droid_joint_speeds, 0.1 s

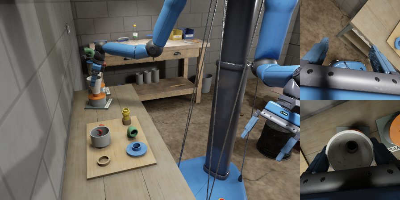R joints 61 17 79 7 -78 159, 360 -669 164, 26 -22 -94, -64 -77 1, 90. L joints 35 -12 120 28 -89 153, 423 324 228, 52 -22 -83, -2 -97 25, 94. Torso joints 827. Base. Camera 980 416 615, -65 -62 -44, -68 73 -3

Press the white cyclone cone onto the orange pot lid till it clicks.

[-0.01, 0.03, -0.09, -0.01, 0.05, 0.01, 0.16, -0.02, 0.00, 0.00, -0.01, 0.01, 0.02, 0.00, 0.000, 0.000, 0.000, 0.00]
